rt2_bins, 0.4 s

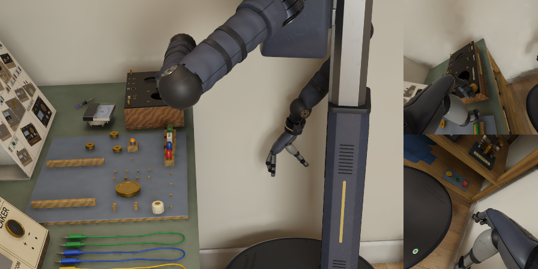R 70 -264 533, -33 -3 -94, 94 7 -33, 96, tips 15 -12 123, 21 106 124, 4 106 125, -13 107 122, -28 104 102. L 359 80 912, 0 0 -100, -56 83 0, 27, tips 15 -24 125, 23 -63 124, 5 -70 125, -10 -41 66, -21 -39 59. Base. Camera -95 1771 1658, 20 -88 -44, -98 -21 -4

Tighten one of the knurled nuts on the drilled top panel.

0 128 128 128 128 128 128 0 128 128 128 128 128 128 128 128 128 128 128 128 128 128 128 135 112 128 128 128 128 167 128 128 128 129 124 129 129 128 128 128 128 128 128 128 128 128 128 128
